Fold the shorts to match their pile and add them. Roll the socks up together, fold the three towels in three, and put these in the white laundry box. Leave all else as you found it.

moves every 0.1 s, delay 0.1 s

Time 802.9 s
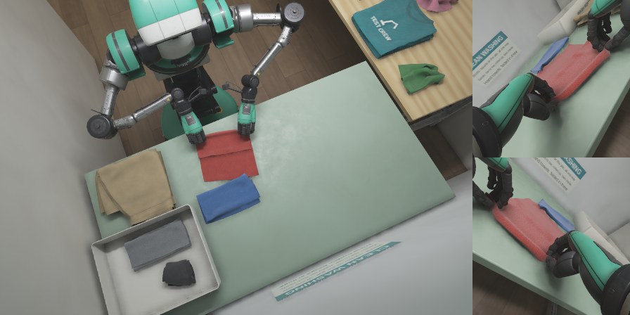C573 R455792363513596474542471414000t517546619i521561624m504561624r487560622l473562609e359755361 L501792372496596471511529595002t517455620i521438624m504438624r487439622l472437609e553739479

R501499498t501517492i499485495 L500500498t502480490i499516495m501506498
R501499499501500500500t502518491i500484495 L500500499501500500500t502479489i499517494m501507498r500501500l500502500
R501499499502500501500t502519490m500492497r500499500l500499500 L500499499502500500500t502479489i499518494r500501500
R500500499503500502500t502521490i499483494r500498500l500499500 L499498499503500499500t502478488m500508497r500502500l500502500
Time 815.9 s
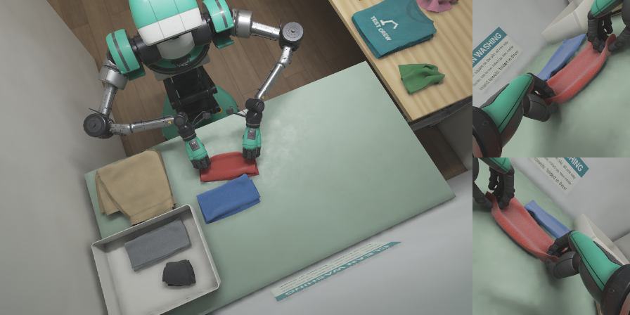C573 R461791334513596474544471415005t517541621i521561625m504562624r487560622l473561609e357754361 L506791344497596471509529595006t517460621i521439624m504439624r487441622l472439609e551740454

R501500498t501520491i499485495m500493498r500498500l500498500 L500499497t501481492i500513496m500506498
R501500498501500500500t502522489i499484494m500492497 Lt502478489i499516494m500507497
R501500498503500501500t502522489i499483494m500492497 L499500498502500500500t502476488i499517494m500508497r500502500l500502500
R501500498504500501500t502523488i499482493m500491497r500498500l500498500 L499499499504500500500
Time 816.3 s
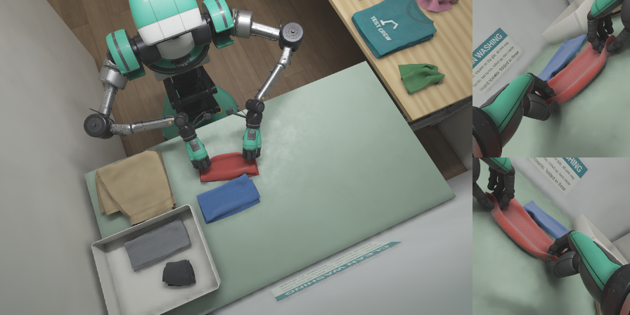C573 R461791334513596474544471415003t517543621i521561625m504561624r487558622l473560609e357754361 L506791343497596471509529595002t518458621i521440625m504441624r487443622l472441609e551740454

R501499498504500502500 L500499498505500500500m501508497
R500499498504500502500 L500499498505500499500t502475487i499518493m501509497r500502499l500502500
R501499498504500502500t502524488i500481493m501491497r500498499l500499500 L500499499505500499500
R501499498504500502500 L500499499505500499500t502474487i499518493r500502500
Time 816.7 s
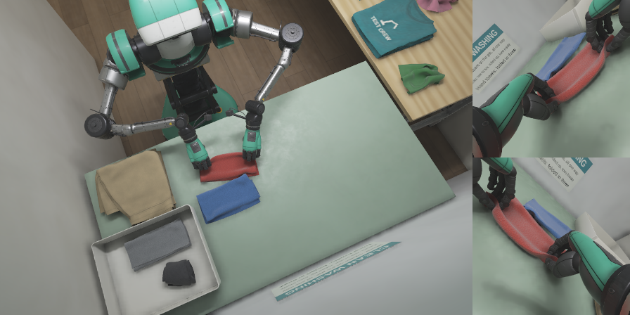C573 R462791333511597479544476414002t517543621i520561625m503560625r487556622l473558609e358754361 L506791342497597476509524597002t518458622i521440625m504442624r487444622l472442609e550738451

R500499499504500502500l500499500 L500500498505500499500i500519493l500501500
R500499499503500502500t502525487i498480492m501491496r500498500l499498500 Lm500509496
Lt502473486m500510496r500501500l500502500
Rm500490496l500499500 Li498520492r500502500
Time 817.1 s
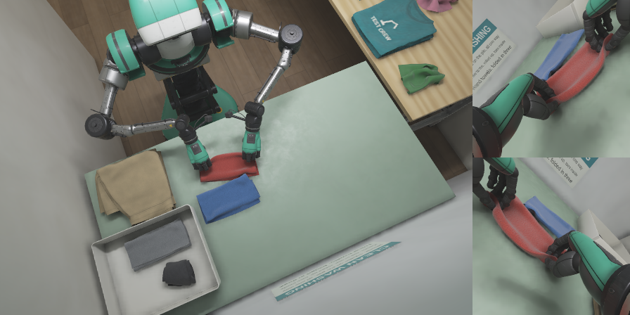C573 R462790333508598484545482413002t518543622i523560625m504559625r487555622l473557609e360753360 L506790342499598483510517598001t518458622i522441625m505442624r487446622l472444610e550737449

Rt501526487 L500499500
Lm500510496
Lt502472485
R500499500t501526486r500499500l500499500 L501499500
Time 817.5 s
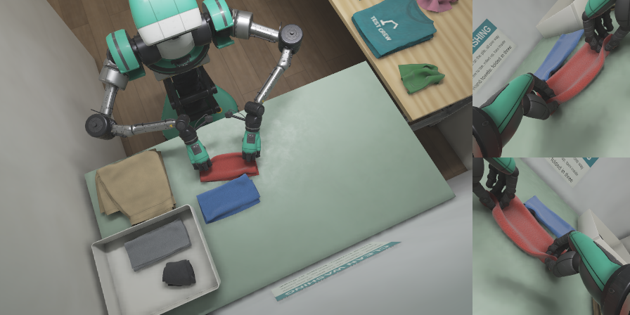C573 R462790333508599485545483412002t518543622i523561626m504559625r487554622l473556609e360753360 L506790342499598483510517598001t517458622i520441626m504443625r487448622l472446609e550737449

R500492498501499500500i497479492m501490496 L501492498501499500500l500501500e499493497
R501484495501498500500 L501484496
R501479492501497501500 L500479494502499500500
R501479491501497501500t502527486m501490495r500499500l500499500 L500480493
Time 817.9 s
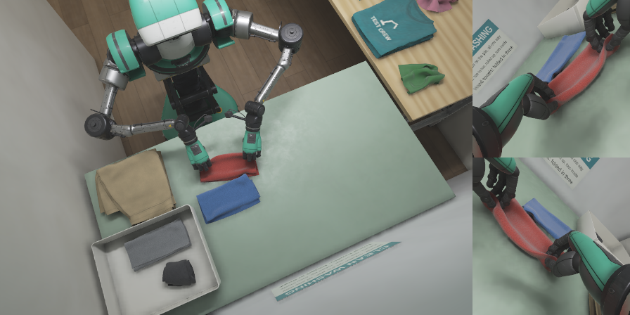C573 R462786332508599486547484413001t518543622i522560626m504558625r487553622l473555609e360752360 L506786341499599484509516598001t517458622i520441626m504444625r487448622l472447610e549735448

R502480489502497501500i498479491 L501481491502499500500t502471485
R502482486502496501500e502488498 L501482490502498500500
R503482484502496501500 L501482488502498500500r500501500
R502483482501496501500m500490495 L501483487502498499500i499521492m501510496
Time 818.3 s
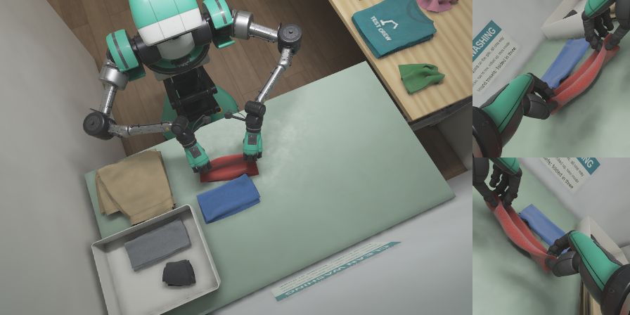C573 R463778327506599489552487415001t518543622i521560626m505558625r487553622l473554609e361748359 L507778337499599487507513599001t517458623i520441626m504444625r487448622l472447609e548732445

R503485481502496501500 L502486487503498499500
R504486480502496501500 L502486486502497500500
R504488480502496501500 L502488485502497500500i504521491l500501500
R504489480501496501500 L502489485502496500500t504470484r500501500
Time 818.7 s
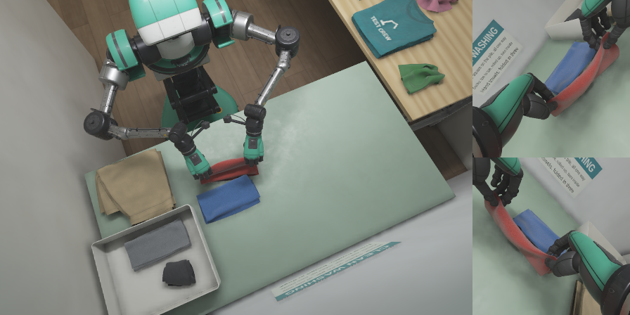C573 R464773320506600492556490418001t518543622i521560626m504558625r487553622l473554609e364744358 L507773332499599490504510599000t516458623i516442626m504444625r487449622l472447609e545729439

R505490479501496501500 L503491485502495500500
R505490478501496501500 L503491485502495500500i499521491m501511495
R506492478502496501500 L503492485502496500500
R505493479502496501500 L503493485502496499500e489494486
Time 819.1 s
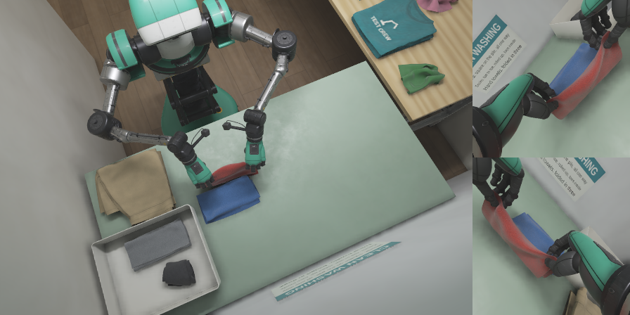C573 R466769310504600495561494421001t518543622i521560626m504558625r487553622l473554609e368742357 L509769325500600493497507600000t519458623i523442626m504444626r487450622l472448609e541727433

R504496486 L502496490e492494490
Lt500470484
L500499501500500500500
R499498501499500500500
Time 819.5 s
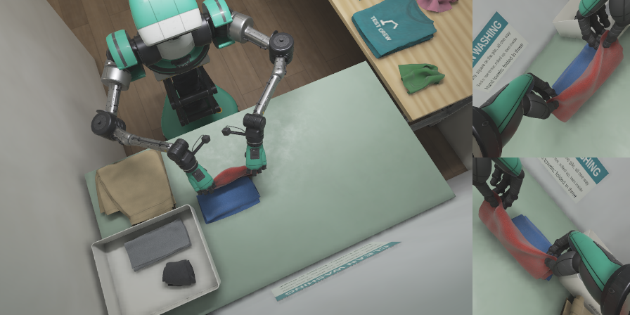C573 R468768306503600497564495423001t518543622i521560626m504558625r487553622l473554609e373741356 L509768322501600495494505600000t520458623i524442626m504444626r487450622l472448609e538725429

R499499501
L500500500
hold
hold
hold
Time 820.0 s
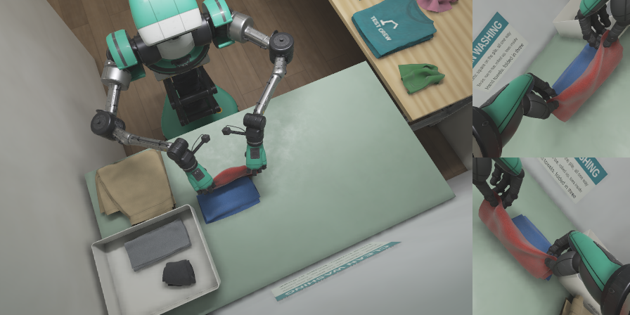C573 R467767306503600496564495423001t518543622i521560626m504558625r487553622l473554609e372741356 L510767322501600495494505600000t520458623i524442626m504444626r487450622l472448609e538725429

hold
R500494499 L500494499
R501489498500499500500e501492500 L500489499
R502487497 L501488498
R502491495 L502492497500499500500
R503497493 L502497494
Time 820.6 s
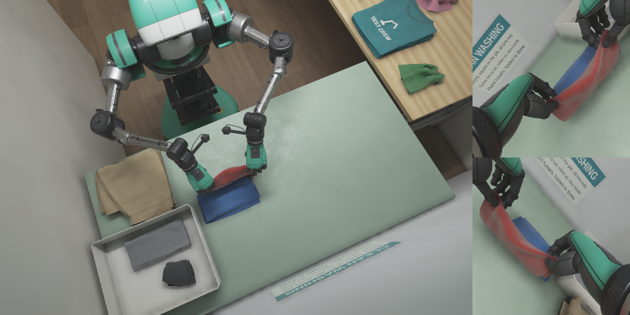C573 R468764305503600496565495424001t518543622i521560626m504558625r487553622l473554609e373739356 L510764322501600495494505600000t520458623i524442626m504444626r487450622l472448609e538724428

R504500491 L503500491501500500500
R505502489 L504502489501500500500
R504503488501500501500 L505503488
R504504489 L505504489500500500500
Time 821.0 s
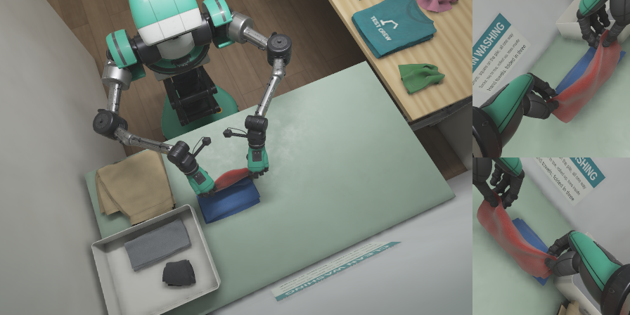C573 R469764301503600496565495424001t518543622i521560626m504558625r487553622l473554609e376739356 L511764318500600496494504600000t520458623i524442626m504444626r487450622l472448609e535725426

R504504489 L505506490501500500500
R505506490 L504507490
R504508490500500500500 L504508490501500500500
R504509491501500501500 L504508490
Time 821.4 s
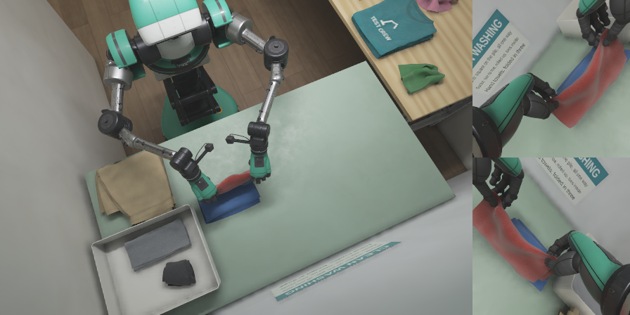C573 R471766297502600497565497424001t518543622i521560626m504558625r487553622l473554609e381739356 L513766314500600497494503600000t520458623i524442626m504444626r487450622l472448609e532726422

R503508491 L504509491
R504508491 L503509491501500500500
R504509491500500500500 L504509491
R504510491 L503509491
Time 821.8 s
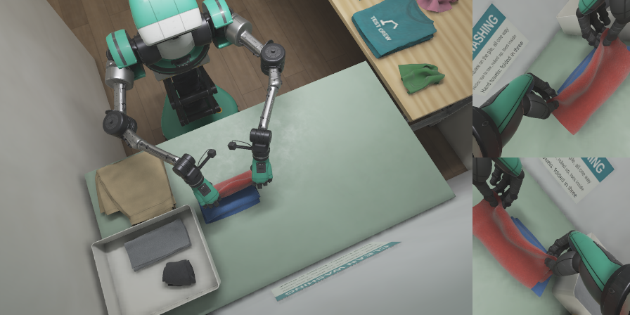C573 R473770293501600499565498424001t518543622i521560626m504558625r487553622l473554609e385739356 L515770310500600498494502600000t520458623i524442626m504444626r487450622l472448609e529728418

R504510491501500501500 L503511491501500500500
R504510491 L504510491
R504510491 L504510491
R503511492500500501500 L504511492501499500500
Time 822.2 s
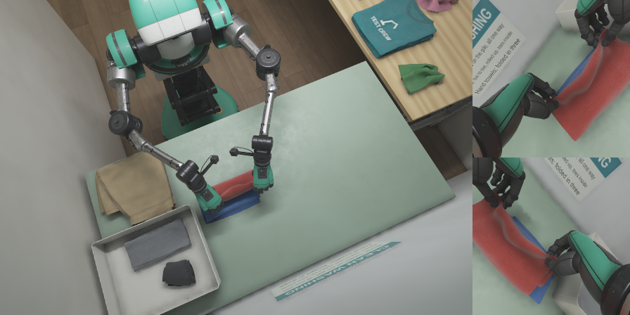C573 R474774290500600500565500424001t518543622i521560626m504558625r487553622l473554609e390740357 L516774307500600500494500600000t520458623i524442626m504444626r487450622l472448609e525731415

R503510492501500501500 L502512493
R503510493501500501500 L502511493502500500500
R503510493501500501500 L503511493
R503511493501500501500 L502512493502500500500
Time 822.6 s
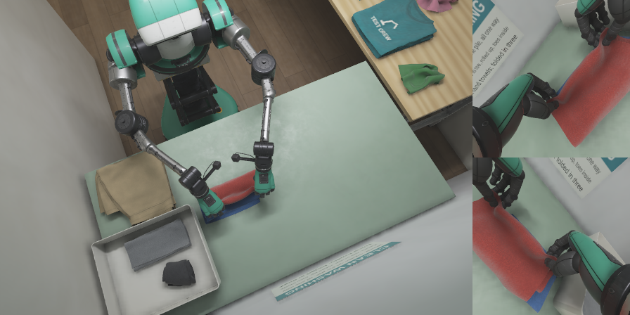C573 R476779286499600501565502424001t518543622i521560626m504558625r487553622l473554609e396741358 L518779303500600502493498600000t520458623i524442626m504444626r487450622l472448609e520734411

R503511494501500501500 L502511494
R501507496 L501507497501500500500
R500502499
L501500500500500499500
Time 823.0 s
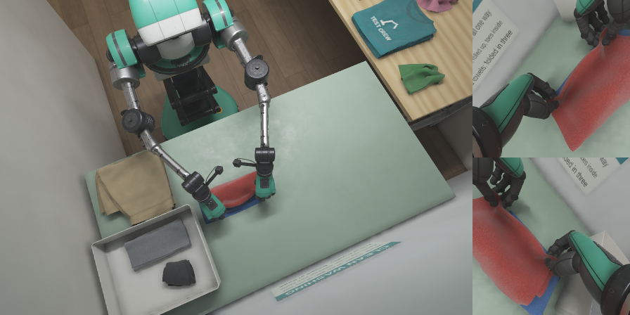C573 R477784284497600503565504424001t518543622i521560626m504557625r487553622l473554609e401741359 L518783301499600504494496600000t520458623i524442626m504444626r487450622l472448609e514736407

hold
hold
R500500499 Lt500470485
R501500498t500519491i500483494m500493497r500501500l500502500 L500500499t499478490i496516494m500508496r500498500l500498500
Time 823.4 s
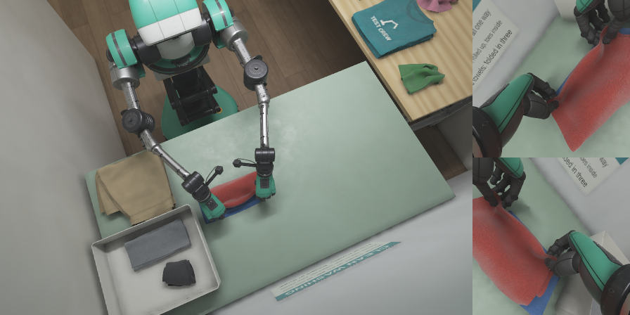C573 R477783284497600503565504424001t518543622i521560626m504558625r487553622l473554609e401741359 L519784301500600504494496600000t520458623i524442626m504444626r487450622l472448609e513736407

R501500498499500499500t498502499i500494498m500500499r500507500l500506500 L501500498499500500500t497496498i497504497m500499498r500493500l500493500
R501500498t497493502i500499499m500502500r500507500 Lt496504501i498501499m500499499r500492500
R500501498499500499500t497486502i499505499m500507500r501508499l499509500 L501500498499500500500t496512501i500496499m500493499r500490500l500489500
R501500499499500499500t497490502i500501500m500502500r500503500l500505500 L501500498498500500500t496509502i500499500m500497500r500495500l501495500
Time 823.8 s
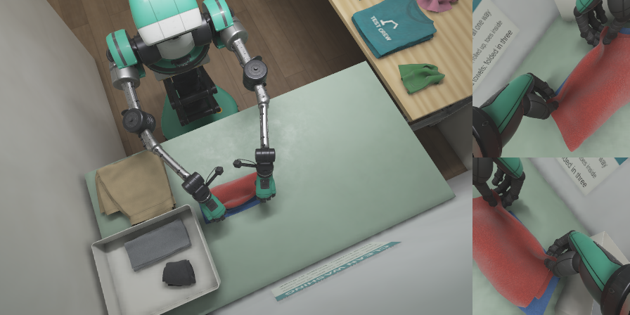C573 R477784283498600502565503424005t518540623i521560626m504559625r487558622l473559609e402741360 L519784300500600503494497600004t518460623i521440626m504442625r487444622l472442609e513736407

R500500498t498489500i500506500m500506500r500507500l500507500 L501501498t497512500i500493499m500492500r500492500l500493500
R501500498499500500500t499497500i500502500m500502500r500504500l500504500 L501500499499500500500t499504500i500498500m500498500r500497500l500497500
R501497499499500499500t500495500i500507500m500507500r500508500l500508500 L500497498499500500500t500506500i500493500m500494500r500493500l500492500
R500494499499500499500t500499500i500502500m500502500r500503500l500503500 L500494498498500500500t501501500i500498500m500498500r500497500l500496500
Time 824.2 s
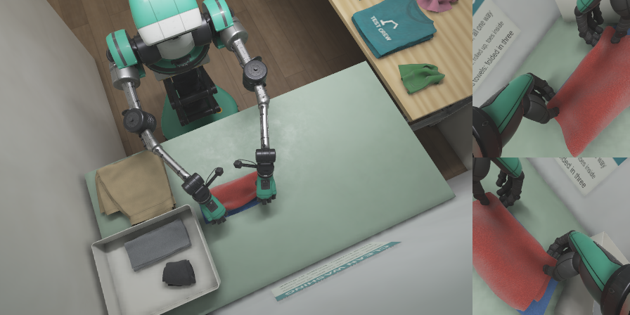C573 R477784282499600501565502424023t515527624i521565625m504565625r487565621l473567609e403741360 L519784299500600501494499600022t514473624i521435625m504435625r487436622l472434610e512737407

R499488499498500499500t500495500i500506500m500506500r500507500l500507500 L500488499498500500500t501506500i500493500m500493500r500492500l500493500
R499483502498500498500t500499500i500501500m500501500r500501500l500501500 L498482502497500500500t501501500i500499500m500498500r500498500l500499500
R495479508497499497500t500494500i500506500m500506500r500506500l500506500 L493477507496502500500t500506500i500494500m500494500r500494500l500494500e524487515
R491478516496497497500t501498500i500501500m500502500r500501500l500501500e461500491 L488476514495503500500t500502500i500498500m500498500r500498500l500498500
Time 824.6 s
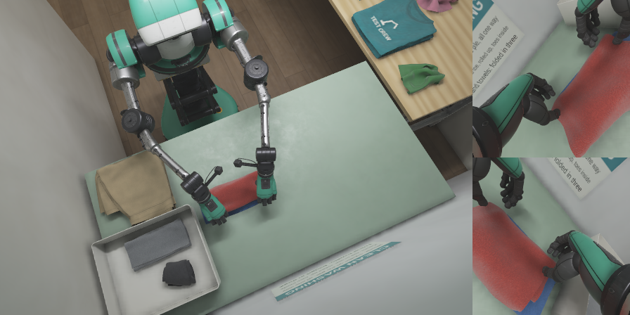C573 R477780282501600499565498424032t514524625i521570625m504570625r487571621l473573610e400740359 L519780298500600498494502600032t515477624i521430625m504430625r487429622l472427610e515735408

R486481526495495496500t501493500i500506500m500507500r500506500l500506500e449503492 L482479523494505500500t500507500i500493500m500493500r500493500l500493500
R484486533495493495500t500498500i500501500m500501500r500501500l500501500 L477485529492506500500t500502500i500498500m500498500r500498500l500498500
R482493536496493495500t500493500i500506500m500506500r500506500l500506500 L475492532492507500500t500507500i500494500m500494500r500494500l500494499
R483499535496494495500t500498500i500502500m500501500r500502500l500502500 L475497531493506501500t500502500i500498500m500499500r500499500l500498499
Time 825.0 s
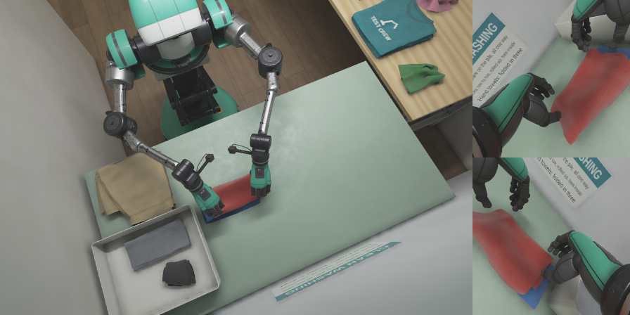C573 R474773288506600492568490427041t515519625i521574625m504575625r487575622l473577610e381742356 L514772304500600491499509600041t515481625i521425625m504425625r487424622l472422610e529730419

R486502528497495495500t500494500i500506500m500506500r500506500l500506500 L480501525495504501500t500506500i500494500m500494500r500494500l500494500
R491503520498497496500 L486502518496503501500m500496500l501496500
R496502511 L492502510
hold
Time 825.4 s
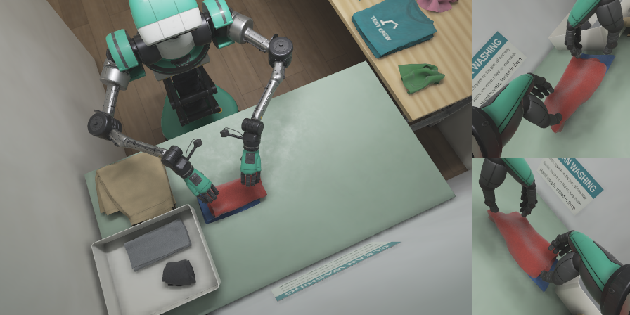C573 R467772301515598486572480434052t515513625i521580625m504581625r487581622l473583610e366746358 L504771316499598480506520598052t515487625i521419625m504419625r487419622l472416609e538730428

R500500500
hold
hold
hold
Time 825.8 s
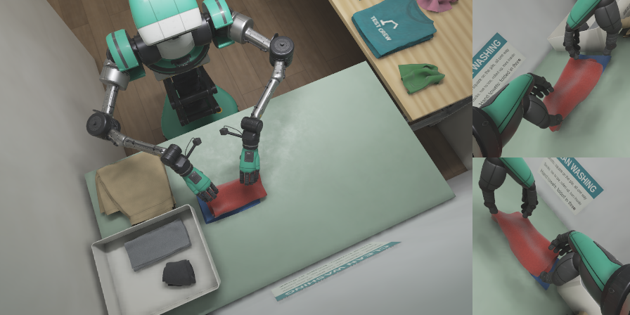C573 R467772302515598487572480434054t515512625i521581625m504582625r487582622l473584610e365747358 L503772317499598480507520598055t515488625i521418625m504418625r487418622l473416609e539730429

hold
R500499500
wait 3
R498508499499503499500t500498500i500502500m500501500r500502500l500501500 L498507498498497500500t500502500i500499500m500499500r500499500l499499500e500500500
R496516498497505498500 L497515497496494500500e499503498
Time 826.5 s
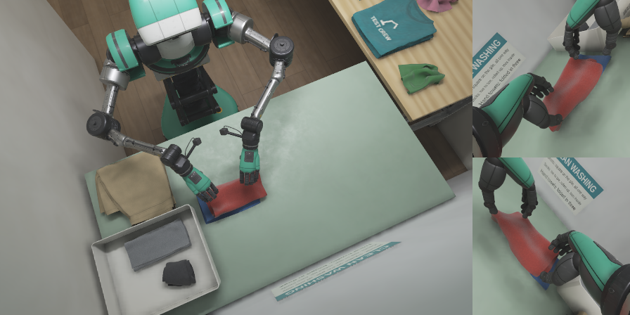C573 R467772302515598487572480434054t515512625i521581625m504582625r487582622l473584610e365746358 L503772317499598480506520598055t515488625i521418625m504418625r487417622l473416609e539730429

R495521497497507497500 L496520496496493500500m500499500l500499500e499507498
R497518497497507497500 L497519497496493500500e499508498
R498519498497507497500 L497519498496493500500
R499518499497506497500t500501500r500499500l500499500e496507503 L498518498495493500500t500499500r500501500l500501500
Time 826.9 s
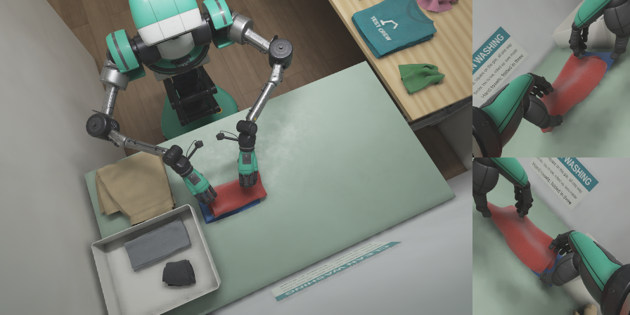C573 R466779301517597482566475429057t515510625i521583625m504583625r487584622l473585610e362750359 L502779315501597475498525597057t515490625i521417625m504417625r487417622l473414609e538733428

R499517499498504498500t500505500i500497500m500499500 L499518499t501495500i500503500m500501500
R500517499t500502500i500499500 L499517499t500498500i500501500l500501500
R500517500t500505500i500497500m500498500r500499500 L500516499t500495500i500503500m500502500r500506500l500506500
R501515500499500500500t500499500i500501500m501500500 L500515499499500500500t500501500i500499500m500501500r500501500l500501500
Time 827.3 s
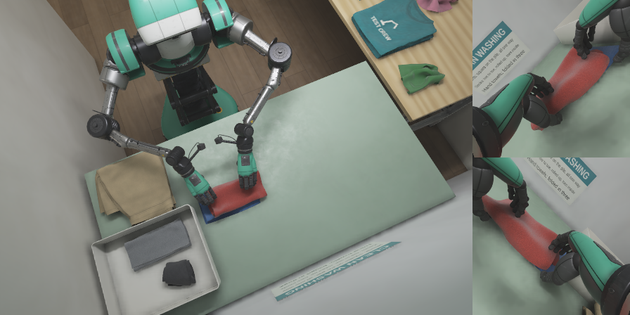C573 R466787300518596478561471426053t515513625i521581625m504582625r487583622l473584610e362753360 L502787314502596471492529595053t515487625i521419625m504418625r487418622l473416609e538737427

R500509500i500501500 L500509500i500499500r500499500l500499500
Ri500501500 L500505501m500499500l500497500
Lr500498500
Li500499500
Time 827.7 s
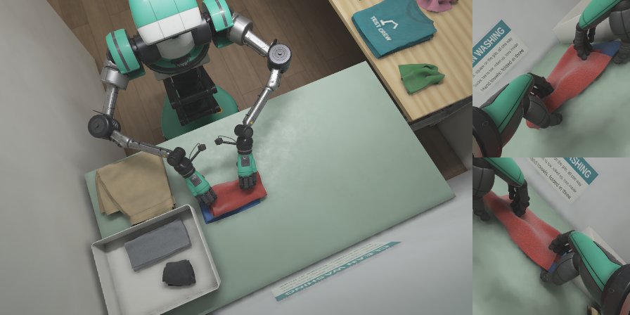C573 R465790300518595477561470426054t515513625i521582625m504582625r487582622l473584610e362755360 L502790314502595470492530595053t515487625i521419625m504419625r487418622l473416609e538739427

Rt500501500i500498500m500498500r500498500l500499500 Lt500499500i500501500m500502501r500501500l500501500
R501500499499500499500t500505500m500499500r500494500l500494500 L501502499499500500500t500495499i500502500m500501500r500506500l500506500
R501500499498500498500t500502500i500498500m500498500r500498500l500500499 L501502499498500500500t501489499i500505500m500502500
R501500499498500497500t500505500i500497500r500496500l500496499 L500502499497500500500t501480497i500511499m500505499r500505500
R501500498498500498500t501514497i500492499m500495499r500496500l500496500 L500502498498500500500t501481497i500512499m500506500r500504500l500503500
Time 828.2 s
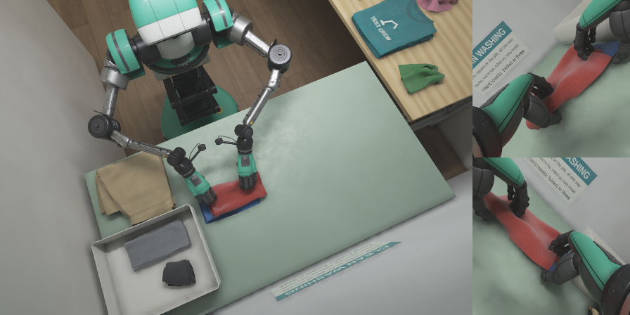C573 R466790300520595475560468426050t515515625i521580625m504581625r487578622l473580609e361756361 L502790314502595468492532594047t515482624i521420625m504420625r487421622l473421609e538740427

R502500498498500498500t502526494i499486498m500492499 L501502498498500500500t499504501i500500501m500499501r500501500l500499500
R501500498497500498500t503531490i499482496m500489498r500496500l500496500 L501502499498500500500t499507502i500499500m500499501r500503500l500502500
R501501499497500498500t502519495i500486498m500491499r500494500l500494500 L501502499497500499500t499508502i500499500m500499501r500502500l500501500
R501501499497500498500t500506499i500493499m500494499r500494500l500494500 L501502498497500499500t500504501i500502500m500503500l500502500
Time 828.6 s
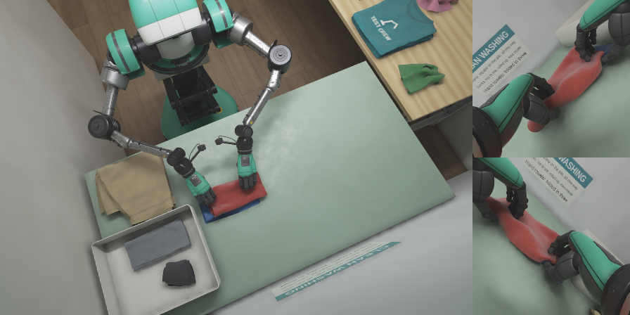C573 R466790299523593472559464428016t517539619i520568624m504573624r487574622l473576609e361757361 L502790313503593464492536593036t515475624i521425626m504423625r487424622l472422609e538741428

R501501499498500498500t499495502i500499500m500498500r500497500l500497500 L501502498497500500500t500499500i500501500m500501500r500504500l500504500
R501501498498500498500t498486504i500504501m500501501r500501500l500501500 L501502498497499500500t501492499i500504500m500501500r500504500
R501501498497500498500t498480505i501507502m500502502r500503500l500503500 L501502499496499500500t501484497i500507499m500503500l500503500
R501501498496500497500m500501501r500501500l500501500 L500502498496500500500t502478494i500511498m500505499r500503499l500502500
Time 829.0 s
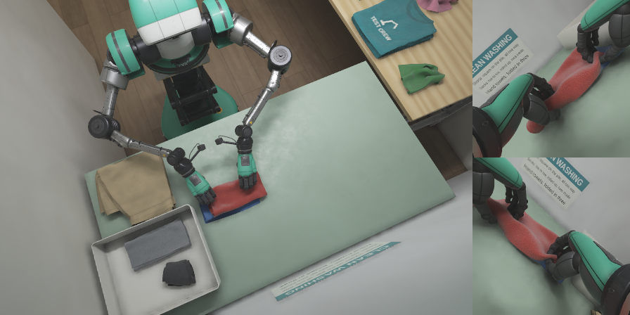C573 R467790298526591469558460429013t516539620i520564623m504569624r487569622l473571609e360758362 L502790312503591459492541591034t515475624i521427625m504425625r487428622l472427609e538743429

R501501499496500497500t499492502m500500501 L501502498496500500500t502478492i500513497m500507498r500504499l500503500
R501500499496500497500t500500501i500500501m500498501r500497500l500498500 L501502499495500500500t501486495r500505500l500504500
R501501499496500497500t500506500i500498500m500499500r500495500l500494500 L501502499495500500500t500492497i500509498m500505499e502506503
R501501499496500496500t500502500m500498500r500498500l500498500 L501502499495500500500t500490497i499510498r500504500l500502500e501506502
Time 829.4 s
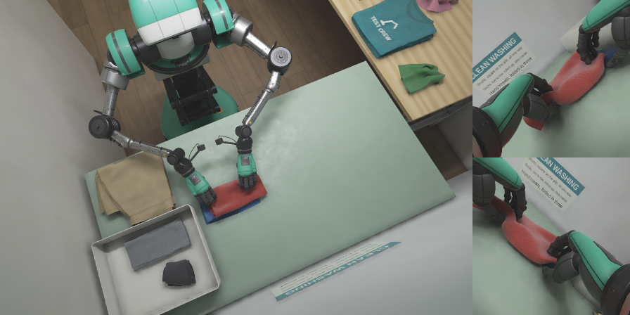C573 R467790298529588464556453432031t515524624i521570625m504570626r487570622l473572609e359760363 L502790311504588453493547588014t517460621i521432625m504429624r487430622l472430609e539746430

R502501498495500496500t500504499i500497499m500498499r500495500l500495500 L501501499494500499500t501488496i499511498m500505500l500502500e501508503
R502500498495500496500t501510497i500494498m500496499r500495500l500495500 L501501499493500499500t501485494i499513497m500506499r500503499
R501501499494500495500t500499500i500499500m500499500r500498500l500498500 L501503499493500499500t501483493i500515496m500507499r501504499l500502500
R501501499494500495500t501509498i500496500m500498500r500499500l500499500 L501502498492499500500t501482492m500507498r501505499l500502500
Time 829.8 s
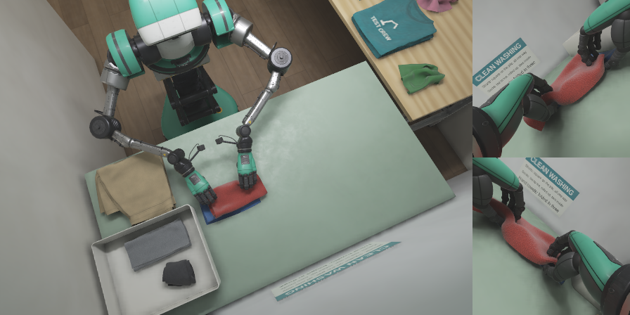C573 R468790297533585459554447434024t515528624i521566625m504567625r487565622l473568609e358764364 L502790311504585447493553584013t517460621i521433625m504431625r487432622l472433609e539749431

R501501499495500496500t502520493i499490497m500495498r500499500l500499500 L501502498494499500500t502481492i500515495m501507498
Rt503530487i499484495m500491497e499502501 L501501499496500500500t502479491i499517495m501508498l500502500
R500500499498500498500t503524489i499486495m500491497r500497500l500497500 L501500499497500500500t502478489i499518494m500509497r500504500
R500500499498500498500 L501500499497500500500t502478489i499519494m500509497
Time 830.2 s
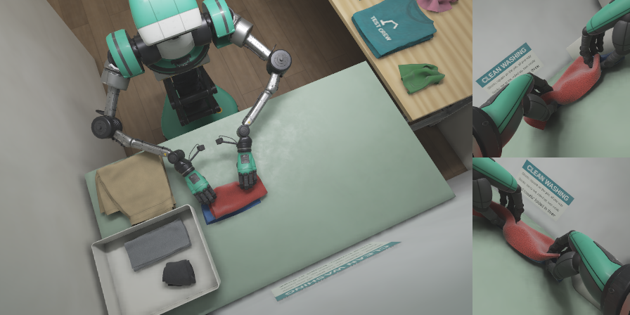C573 R468790296538579453550439439006t516542620i521561624m504564624r487563622l473565609e358767366 L502790310505579439493561579010t517458621i521434625m504432625r488434622l472435609e539754432

R500500500497500498500t502520490i500486495m500492497r500497500l500497500 L501500499497500500500t502477489m500509497r500505499l500501500
R501499499497500498500t502521490i500485495m500491497 L501501499497500500500m501509497
Rr500498500l500498500 L501500499t502477488i500520493m501510496l500501500
R501499499i499484494m500490497r500498500l500498500 L501499498t502477488l500501500
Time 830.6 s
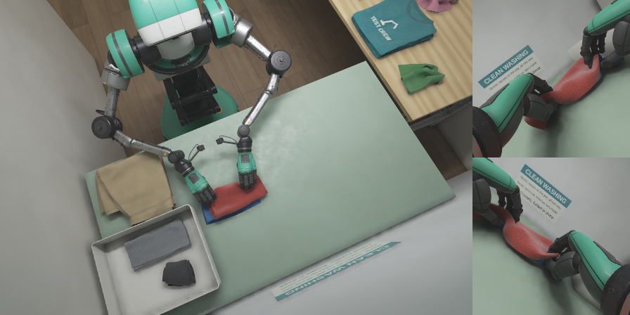C573 R469790296541576450548435441004t517543620i521561624m504563624r487560622l473561609e357769367 L502790309505577436494564576009t517457621i520434626m504433625r487435622l472436609e539756433

R500498499t502522489i499483494r500498500 L500499498
R501498499r500498500 L500499498
Rm501490496l500499500 L500498499
R501499499t503523488i499482493r500498500l500498500 L500498499
